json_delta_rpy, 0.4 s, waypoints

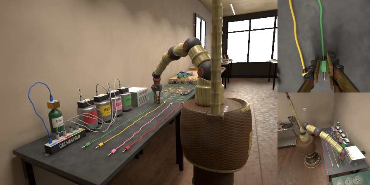R 601 -506 781, 1 0 -100, 100 -9 1, 16. Base. Camera -141 1105 1265, 50 -84 -21, -87 -50 -6

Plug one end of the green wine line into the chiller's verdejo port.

{"arm": {"position": {"x": -0.2, "y": 23.7, "z": 96.9}, "rotation": {"roll": 17.4, "pitch": -14.2, "yaw": -17.7}, "grip": 0.00}}
